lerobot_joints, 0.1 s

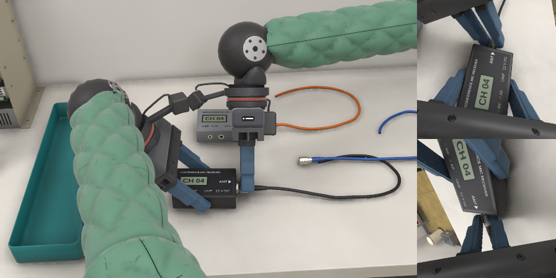R joints 84 12 -85 72 116 -81 17, 823 186 23, -37 42 -83, 54 -62 -56, 14. L joints 94 37 -104 68 136 -95 70, 874 236 19, -50 -44 -75, -66 75 0, 65. Torso joints 491. Camera 471 629 598, 53 -54 -65, -73 -68 -3
{"right_j1.pos": 84.3, "right_j2.pos": 11.8, "right_j3.pos": -84.5, "right_j4.pos": 72.0, "right_j5.pos": 115.6, "right_j6.pos": -81.4, "right_j7.pos": 16.5, "right_grip.pos": 13, "left_j1.pos": 94.0, "left_j2.pos": 37.3, "left_j3.pos": -103.7, "left_j4.pos": 68.4, "left_j5.pos": 136.0, "left_j6.pos": -94.8, "left_j7.pos": 69.5, "left_grip.pos": 59, "t1.pos": 491.1}

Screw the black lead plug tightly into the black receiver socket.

{"right_j1.pos": 82.9, "right_j2.pos": 12.0, "right_j3.pos": -83.1, "right_j4.pos": 71.2, "right_j5.pos": 117.5, "right_j6.pos": -81.1, "right_j7.pos": 15.3, "right_grip.pos": 26, "left_j1.pos": 93.8, "left_j2.pos": 37.4, "left_j3.pos": -103.6, "left_j4.pos": 68.5, "left_j5.pos": 136.2, "left_j6.pos": -95.1, "left_j7.pos": 69.4, "left_grip.pos": 51, "t1.pos": 491.3}
